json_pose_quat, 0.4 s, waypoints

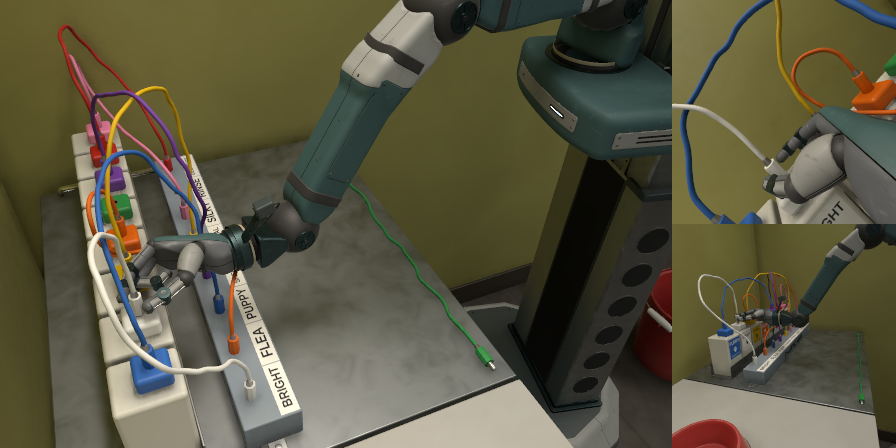R 789 332 195, 51 86 -5, 86 -51 3, 11, tips 16 28 125, 16 64 125, 7 44 66. Base. Camera 636 862 726, -13 -76 -64, -99 16 1
{"arm": {"position": [0.789, 0.332, 0.195], "rotation": [0.332, -0.624, -0.365, -0.606], "gripper": 0.011, "thumb": [0.016, 0.028, 0.125], "index": [0.016, 0.064, 0.125], "middle": [0.007, 0.044, 0.066]}, "base": [0.000, 0.000, 0.000]}

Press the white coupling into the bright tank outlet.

{"arm": {"position": [0.790, 0.335, 0.215], "rotation": [0.277, -0.718, -0.432, -0.470], "thumb": [0.016, 0.029, 0.124], "index": [0.015, 0.064, 0.125], "middle": [0.006, 0.044, 0.072]}}
